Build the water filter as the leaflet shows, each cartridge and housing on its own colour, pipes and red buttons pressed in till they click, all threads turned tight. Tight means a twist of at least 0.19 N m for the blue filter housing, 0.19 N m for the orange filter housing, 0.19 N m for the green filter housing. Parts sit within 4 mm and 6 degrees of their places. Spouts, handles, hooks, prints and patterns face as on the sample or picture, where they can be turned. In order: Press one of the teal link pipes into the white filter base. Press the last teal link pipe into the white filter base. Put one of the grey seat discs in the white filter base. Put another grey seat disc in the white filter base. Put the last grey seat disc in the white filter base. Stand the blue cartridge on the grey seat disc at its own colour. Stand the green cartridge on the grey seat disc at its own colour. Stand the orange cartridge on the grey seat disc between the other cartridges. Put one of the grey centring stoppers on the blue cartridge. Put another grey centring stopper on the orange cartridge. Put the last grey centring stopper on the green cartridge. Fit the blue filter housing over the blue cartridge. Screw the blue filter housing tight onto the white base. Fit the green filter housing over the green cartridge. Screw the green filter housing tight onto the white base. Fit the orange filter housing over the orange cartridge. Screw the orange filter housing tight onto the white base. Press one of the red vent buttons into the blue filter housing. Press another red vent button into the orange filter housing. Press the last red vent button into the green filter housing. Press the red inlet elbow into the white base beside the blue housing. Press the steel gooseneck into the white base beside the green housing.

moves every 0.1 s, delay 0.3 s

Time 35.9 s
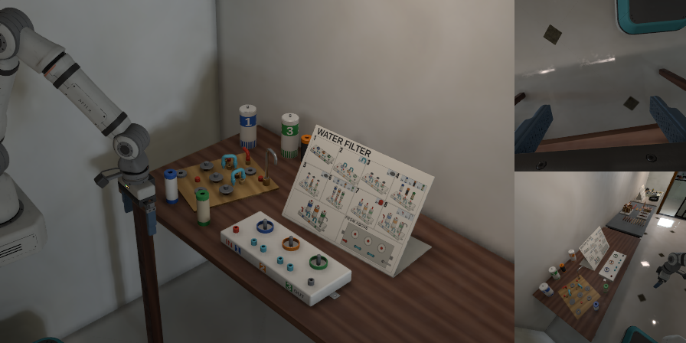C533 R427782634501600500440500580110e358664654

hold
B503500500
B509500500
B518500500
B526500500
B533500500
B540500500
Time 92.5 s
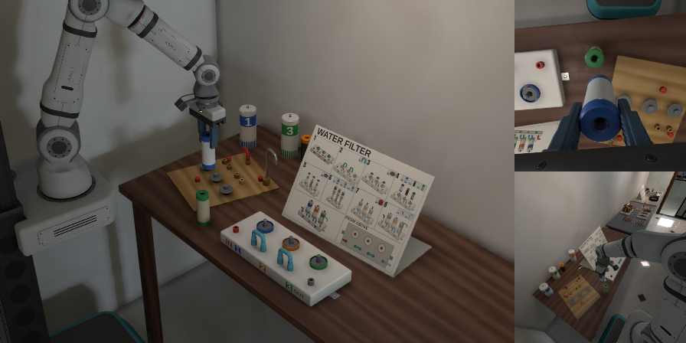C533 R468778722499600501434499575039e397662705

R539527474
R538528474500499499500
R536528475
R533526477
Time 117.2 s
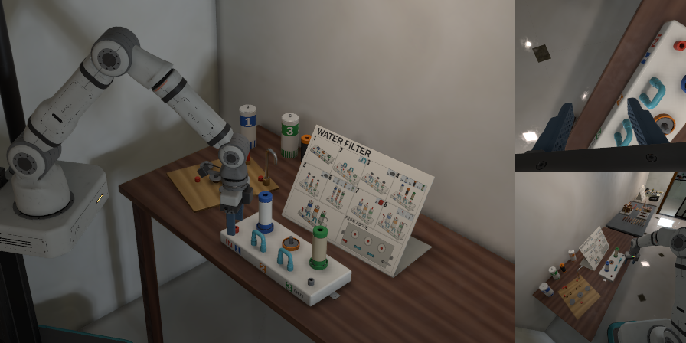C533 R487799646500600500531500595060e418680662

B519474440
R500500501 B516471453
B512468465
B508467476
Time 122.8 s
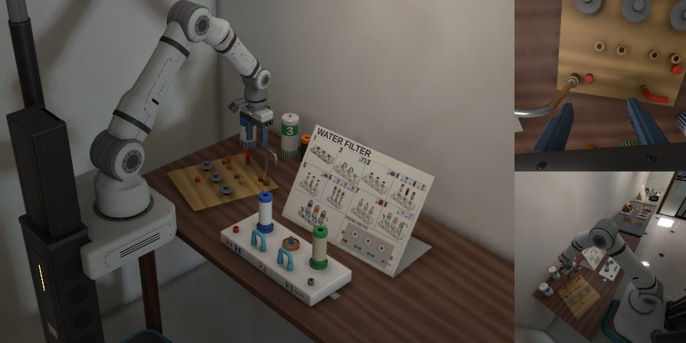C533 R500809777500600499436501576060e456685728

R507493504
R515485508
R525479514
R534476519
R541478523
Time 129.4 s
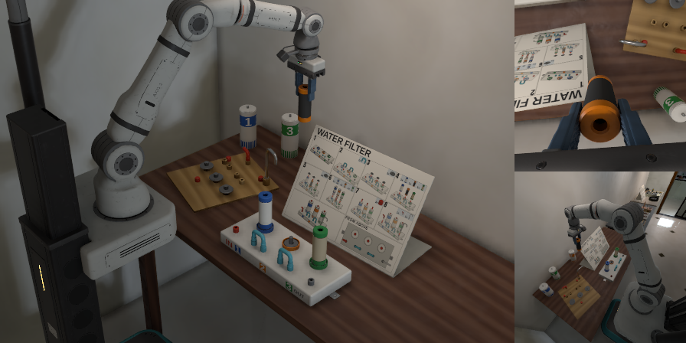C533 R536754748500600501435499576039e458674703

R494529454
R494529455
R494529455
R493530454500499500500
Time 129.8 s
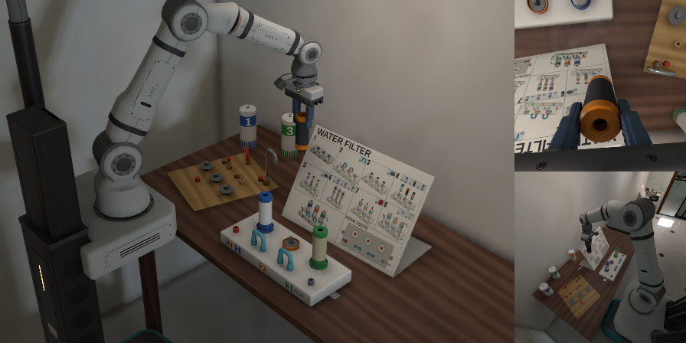C533 R534767727499600500434499575039e456670694

R493530454
R494529455
R494529455
R494529456
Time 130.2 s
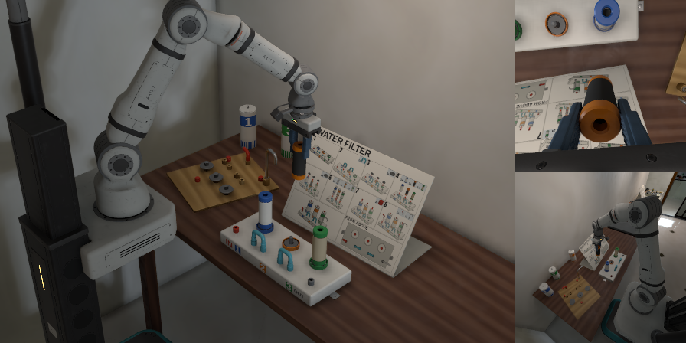C533 R531780707500600501434499575039e457669687

R495527459
R496522468500499500500
R497516478
R498508489
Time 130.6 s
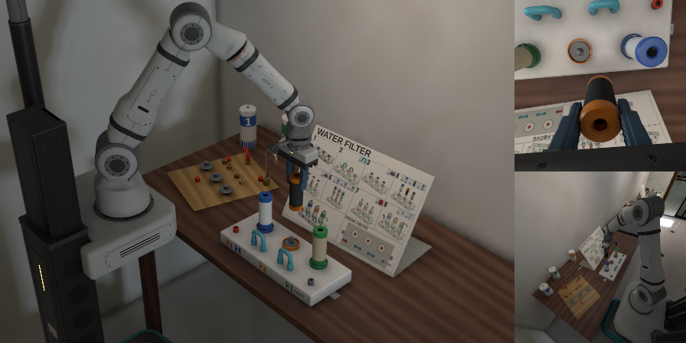C533 R528794688500600501433499575039e461671680

R499502497
hold
hold
R499502497
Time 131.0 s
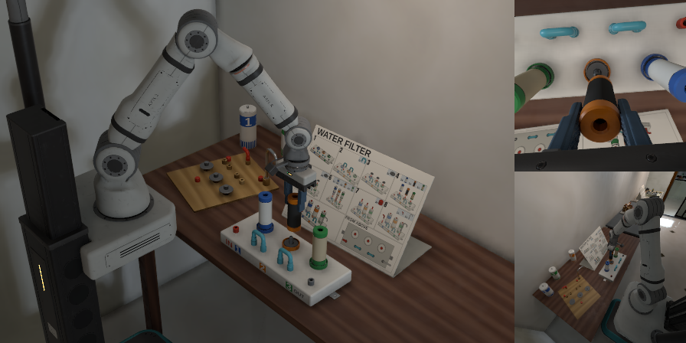C533 R527801677500600501433499574039e465673676

R497505495
R495506493
R495506494
R498509496
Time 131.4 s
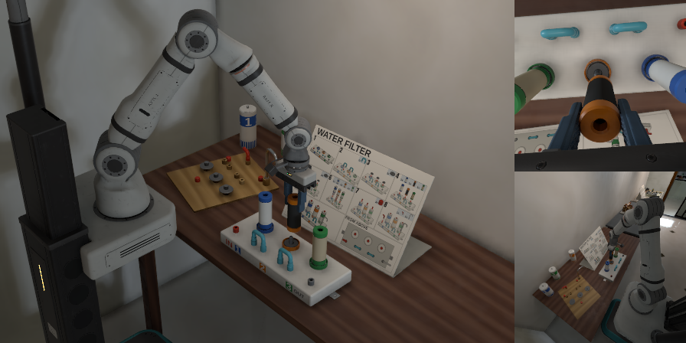C533 R527802677500600500433499574039e465673676

R499514499
R500516500
R500515500
R500510500
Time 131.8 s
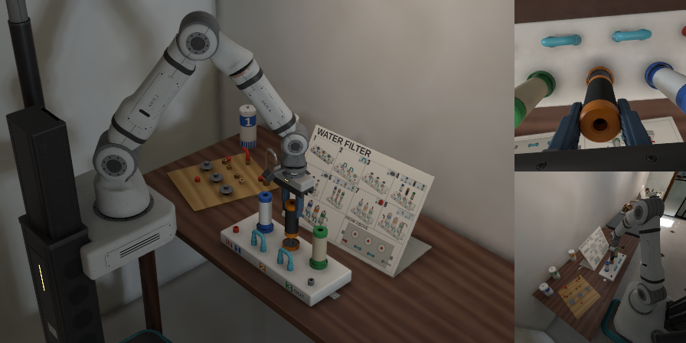C533 R525805674500600500433500574039e466674674

R500506500500500500521
hold
hold
hold
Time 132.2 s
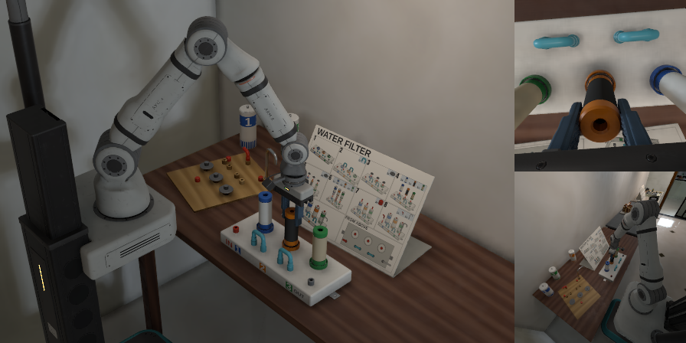C533 R525811674500600500433499574039e471678674

hold
hold
hold
hold
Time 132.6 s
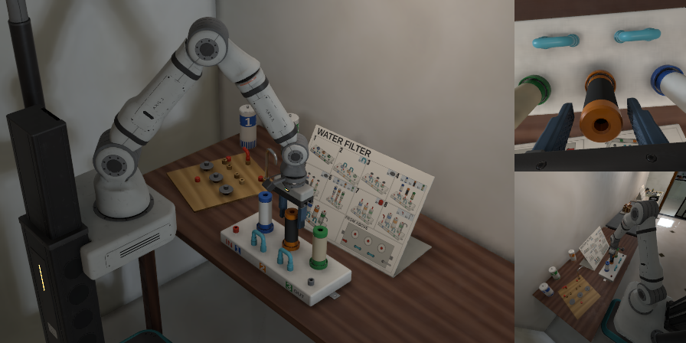C533 R525812674500600500433499574060e471678674

R500490500
R500479500
R499467501
R498461503500500500474
R494466509
R489477517
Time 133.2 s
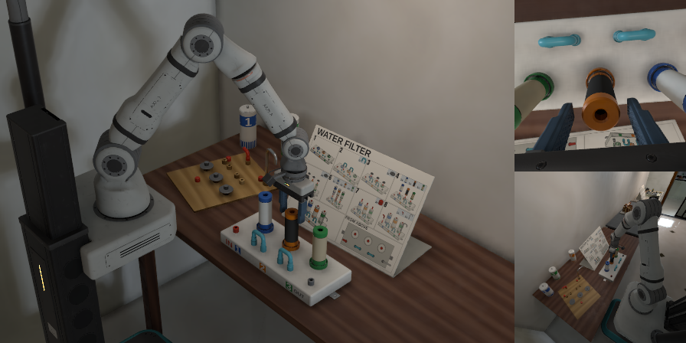C533 R525806674499600500433499574060e468676674

R482489528
R477499537
R473504542
R473505543
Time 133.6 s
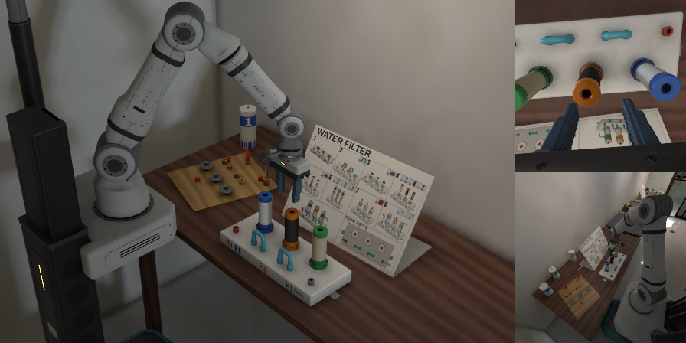C533 R522793680500600500433500574044e457669676

R473506543
R472507544500500500500
R473511543
R474516541
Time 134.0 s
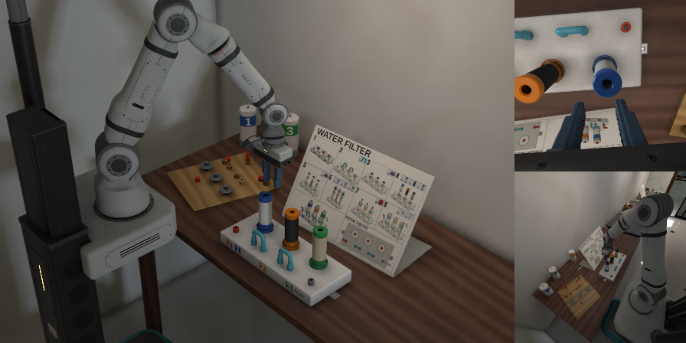C533 R510795698500600500433500574034e451666683

R475521539
R476525538
R477527538
R476528537
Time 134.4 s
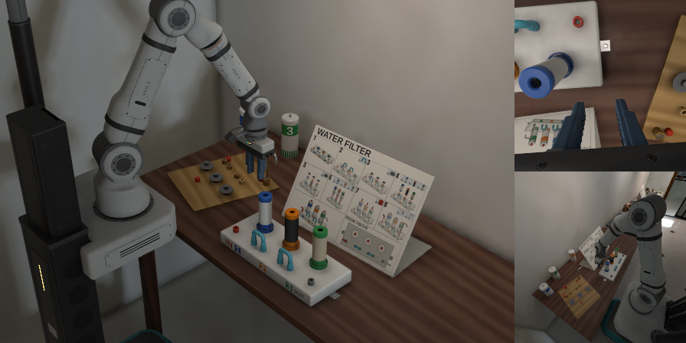C533 R499800717500600500433500574034e449666692

R476528537
R477528537
R478527536
R479526533
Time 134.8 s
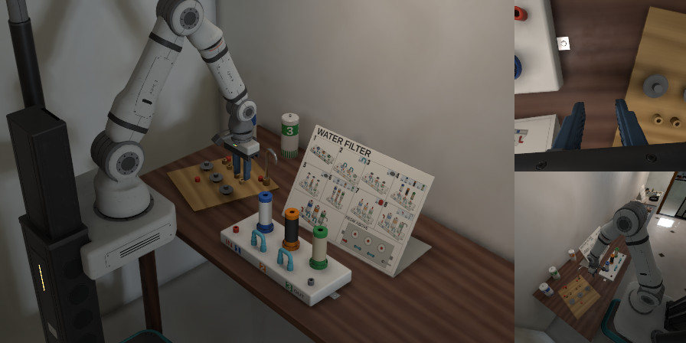C533 R488812734500600500433500574034e452671705

R484521525
R489515517
R495508508
hold
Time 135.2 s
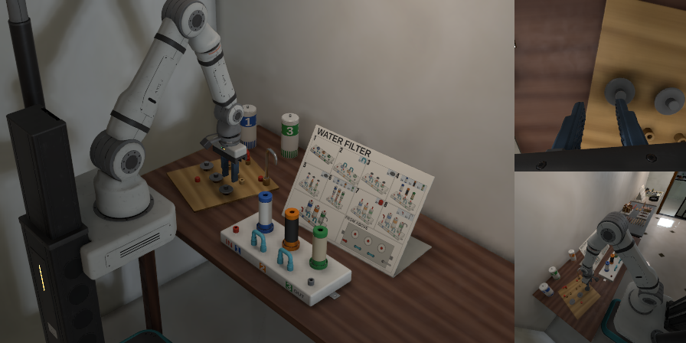C533 R479824749500600500433500574034e453679720

hold
R500499500
R500501501500500499500
R498508504
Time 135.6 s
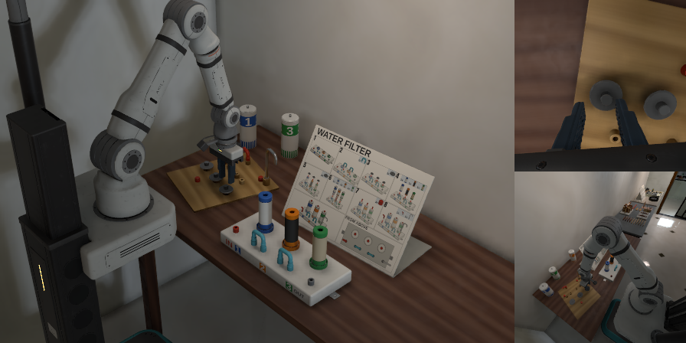C533 R477827752499600500433499574034e453682725

R497515506
R498518505
R499518501500500500466
R500512500
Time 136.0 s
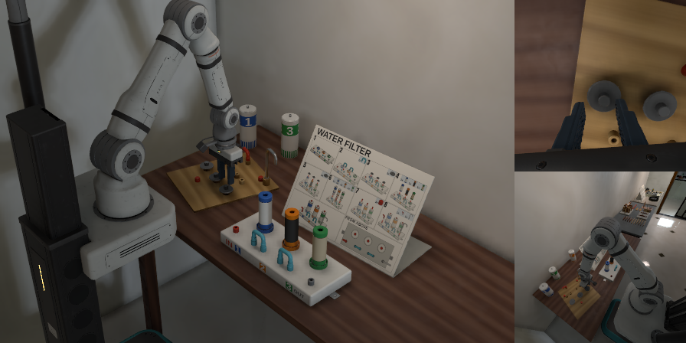C533 R476829753500600500433500574034e454683727

R501505500
R500501500
hold
hold
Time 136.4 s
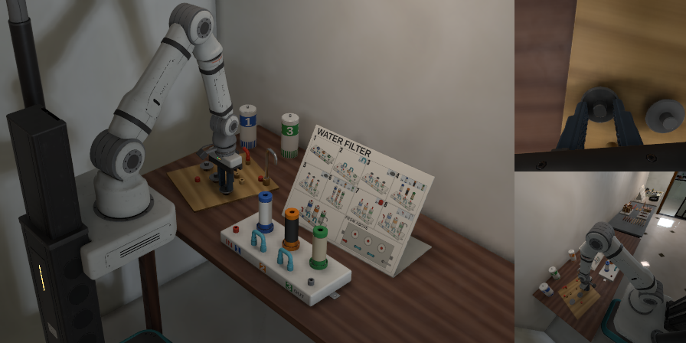C533 R476836754500600500433500574023e456689731

hold
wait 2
R500491499
R501481498
R504470492
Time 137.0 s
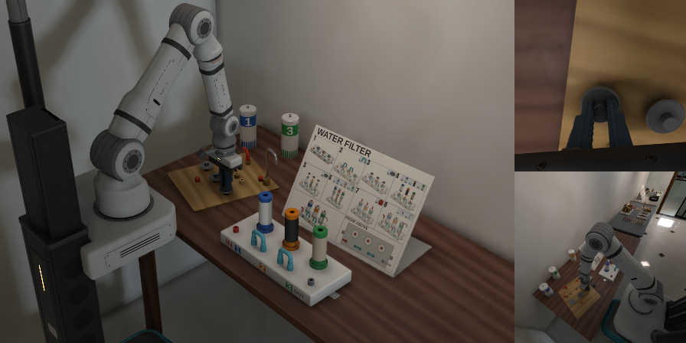C533 R476836754500600500433500574014e456689731

R508465484
R514466474
R518470467
R519473463
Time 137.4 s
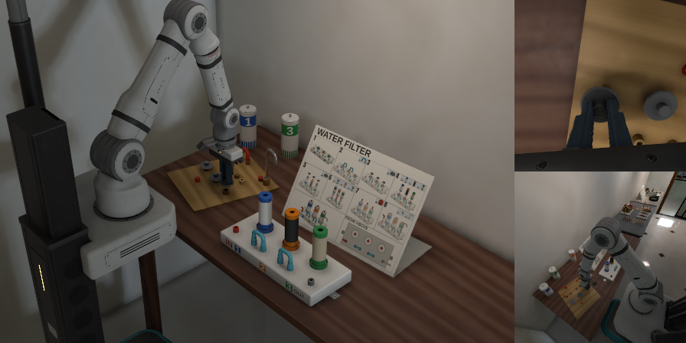C533 R477826752500600500433500574014e454683726

R520473462
R520474461
R520474462
R520474462
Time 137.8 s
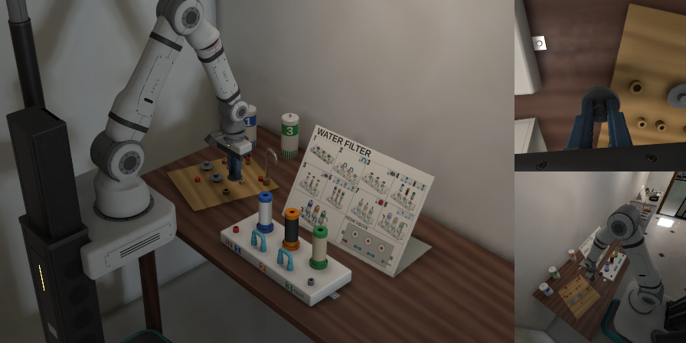C533 R485813737500600501433500574014e451673711

R520474462
R521475461
R521477461
R521481461499501501500
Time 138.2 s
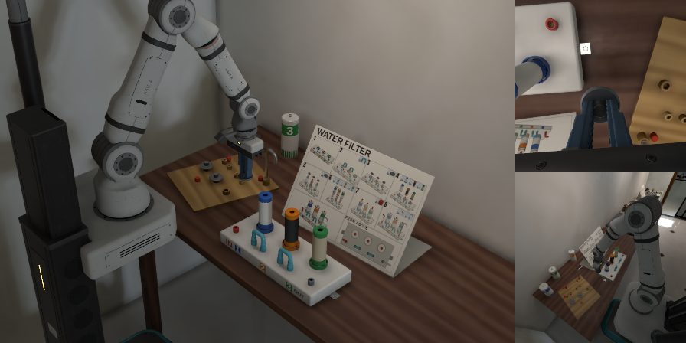C533 R494802720500600501433500574014e448667697

R520487463
R517494470
R512498479
R506499489
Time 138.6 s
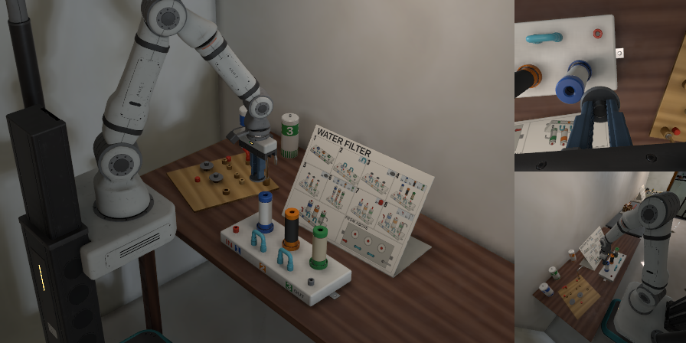C533 R503792703499600500433499575014e444663686

hold
hold
hold
hold
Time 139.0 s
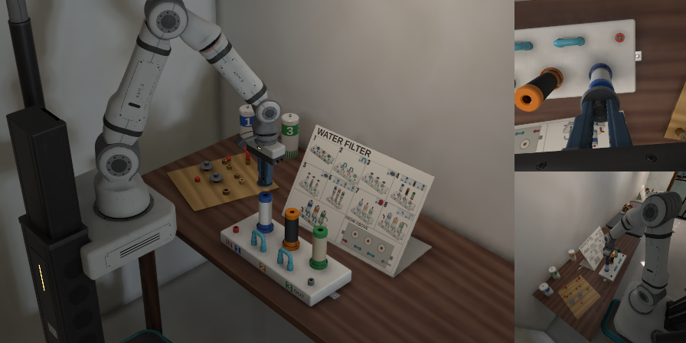C533 R507791695499600500433500575014e446664682

hold
R500501500
hold
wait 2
R500504501
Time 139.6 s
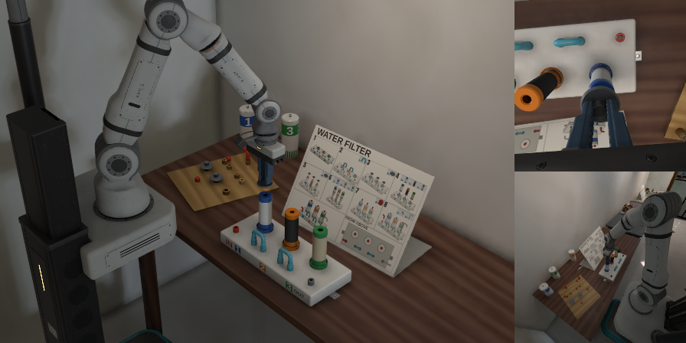C533 R507792695500600500433500575014e446664682

R501509502
R501512502
R500512501
R500514500
R500516500
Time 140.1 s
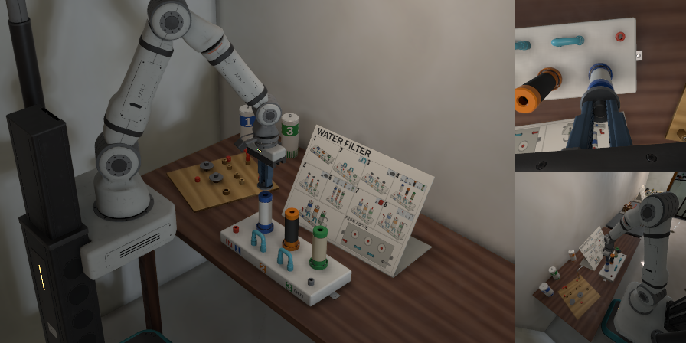C533 R507794695500600500434500575014e448664683

R500512500
R500506500500500500520
hold
hold
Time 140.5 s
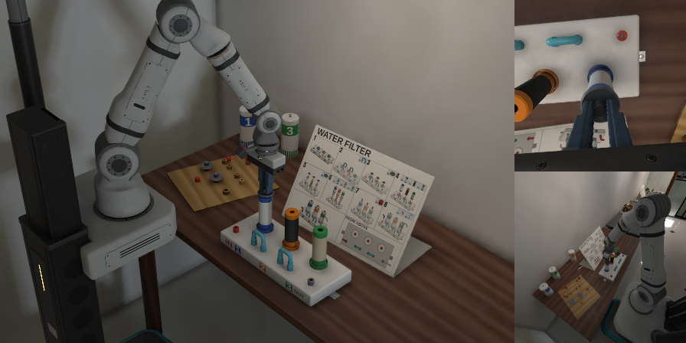C533 R507801696499600500434500575014e453667684

R500501500
hold
hold
hold
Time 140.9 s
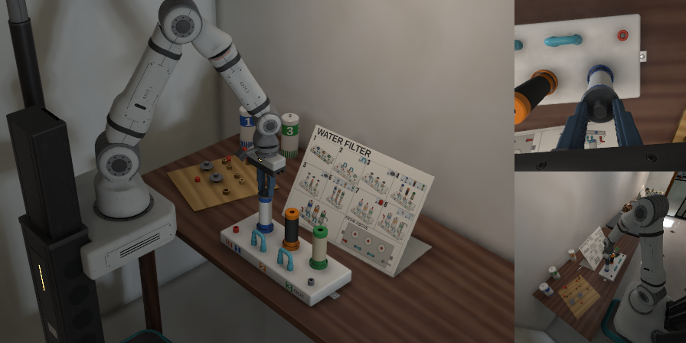C533 R507802696500600500434500575032e454668684

hold
R499490501
R498480503
R494476510
R490481519
R484494531
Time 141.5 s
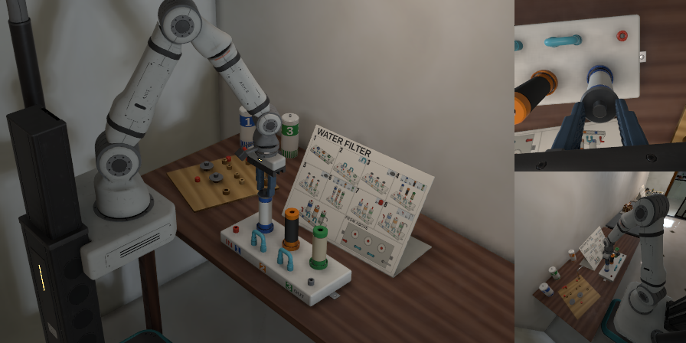C533 R507800696499600500434500575034e453667684

R479506540
R476515544500500500500
R476519545
R476520545
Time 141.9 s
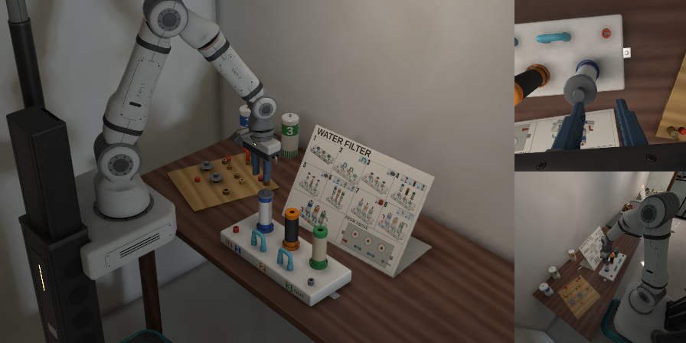C533 R503793704500600500434500575034e445664686

R476521545
R477521545
R477521545
R476521545
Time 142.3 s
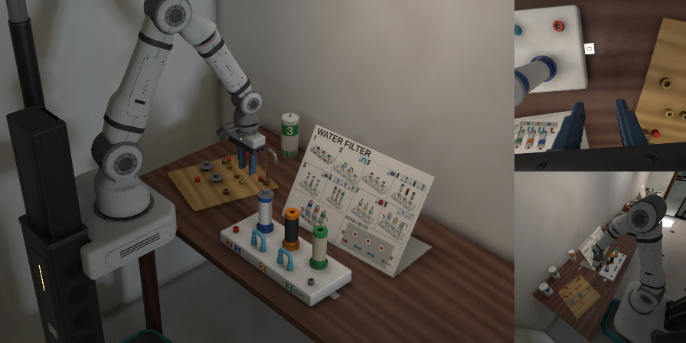C533 R492800724500600499434501575034e446666697

R476521546
R477522546501500499500
R477523545
R478524542
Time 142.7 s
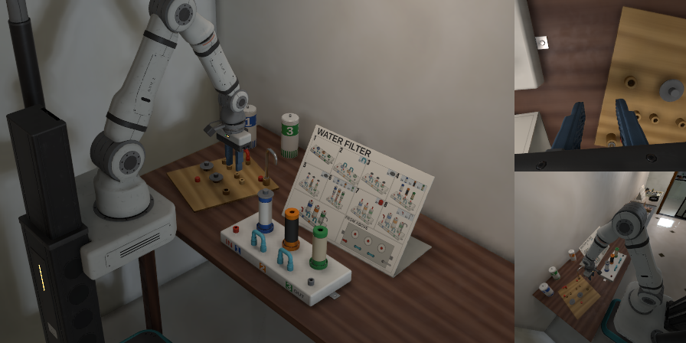C533 R482809743500600499434500575034e447671711

R480525539
R485523530
R490517520
R495509509
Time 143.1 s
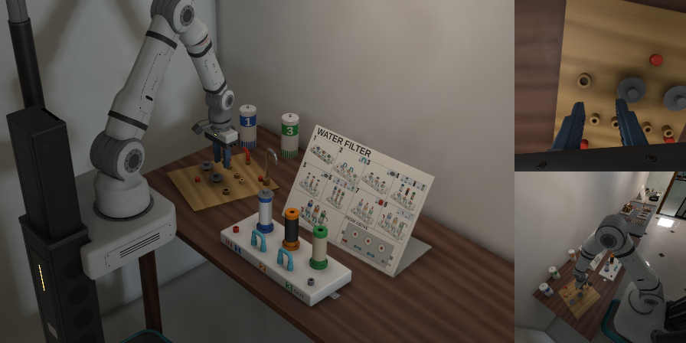C533 R472819763501600499434501575034e445679726

hold
R500500500
hold
R500501500
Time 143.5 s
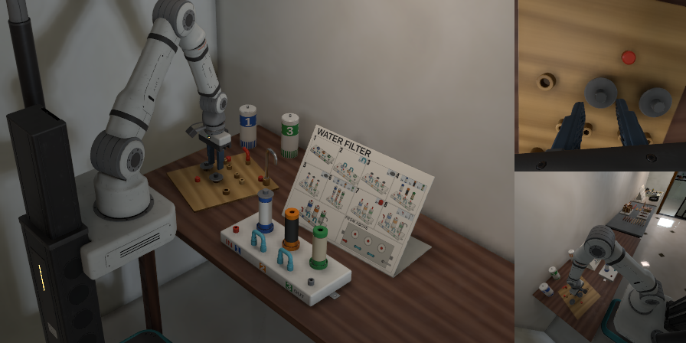C533 R467827772500600500434501575034e445686735

R500508499
R500515499
R500519500
R500518500500500500466
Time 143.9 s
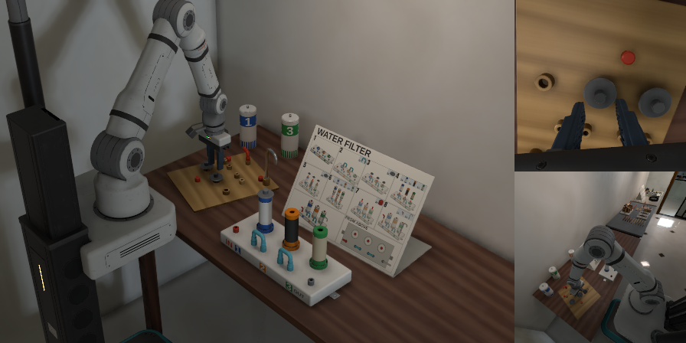C533 R467827772500600500434500575034e445686736

R500512500
R500505500
hold
hold
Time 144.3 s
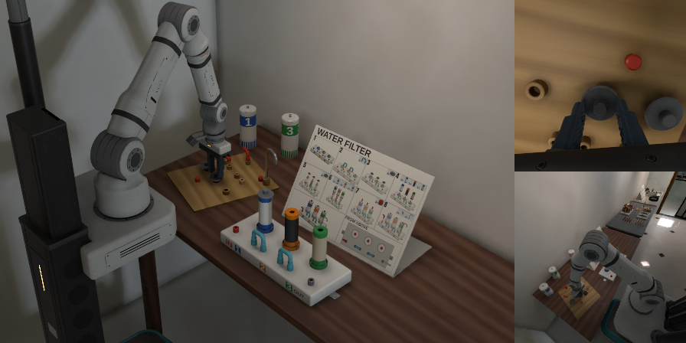C533 R467835772500600500434500575032e447691740

R500500500
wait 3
R500490500
R501478498
R506468490
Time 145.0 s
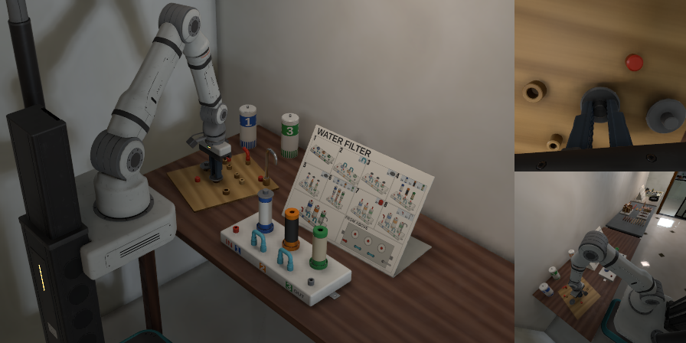C533 R467836772500600500434500575014e448692740

R511463480
R518466470
R523471461
R526475458
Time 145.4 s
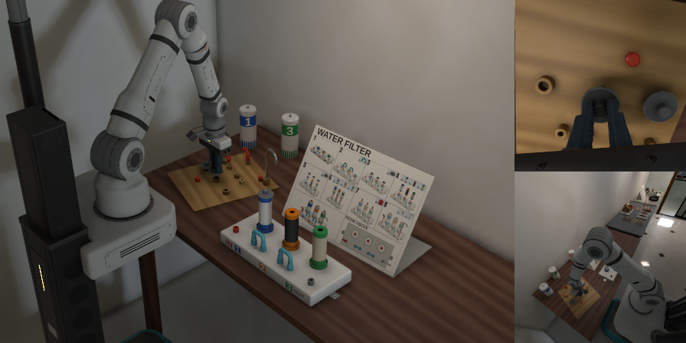C533 R468828770500600500434500575014e446686735

R526476457
R526476457
R526476457
R526476457500500500500
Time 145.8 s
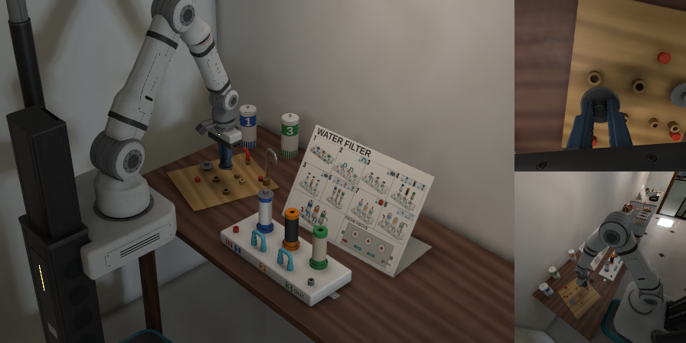C533 R478814755500600500434500575014e447675719

R526476457
R526475457
R527476457499500500500
R527477457
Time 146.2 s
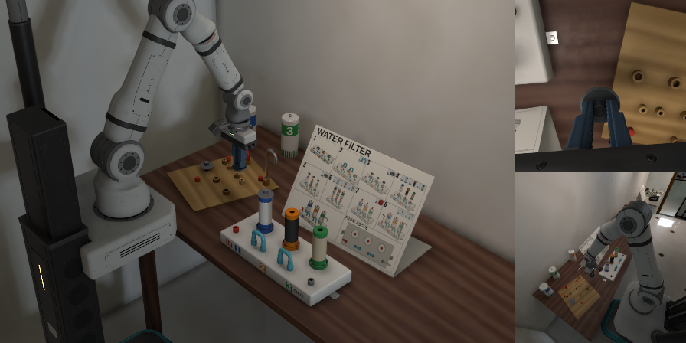C533 R489804736500600501434500575014e447668704

R527479456
R528485455
R529492454
R530498453
